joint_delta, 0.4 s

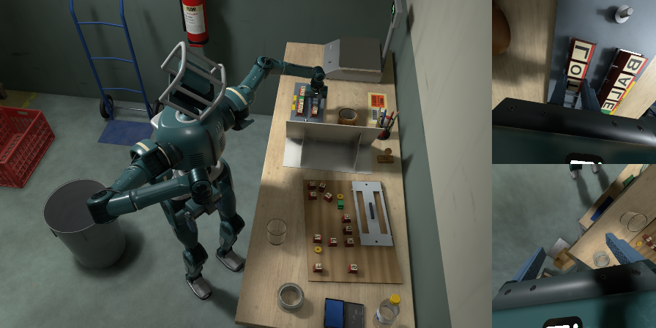R joints 132 53 -104 116 -59 97 -118, 360 -210 346, 0 0 -100, 0 100 0, 110. L joints 96 119 -116 63 97 -69 70, 55 762 45, 1 3 -100, -80 -60 -3, 25. Torso joints 500. Base. Camera 1050 -636 1560, -48 43 -76, 69 72 -3

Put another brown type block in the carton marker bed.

L499500500501500501501511
